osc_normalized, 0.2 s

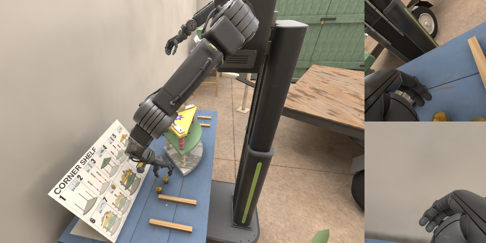R 421 -380 471, 14 51 -85, 96 -26 0, 30, tips 13 18 104, 17 61 105, 3 60 105, -10 61 102, -24 62 92. L 317 226 70, 1 0 -100, 88 47 1, 40, tips 13 -13 104, 20 -65 106, 5 -66 105, -8 -34 56, -18 -33 50. Base. Camera 87 742 729, 20 -81 -55, -98 -21 -4

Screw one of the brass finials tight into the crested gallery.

[0.000, 0.000, 0.000, 0.000, 0.000, 0.000, 0.24, 0.000, 0.000, 0.000, 0.000, 0.000, 0.000, 0.000, 0.000, 0.000, 0.000, 0.000, 0.000, 0.000, 0.000, 0.000, 0.001, 0.006, -0.091, 0.000, 0.000, 0.000, 0.00, 0.000, 0.000, 0.000, 0.000, 0.000, 0.000, 0.000, 0.000, 0.000, 0.000, 0.000, 0.000, 0.000, 0.000, 0.000, 0.000, 0.000, 0.000]
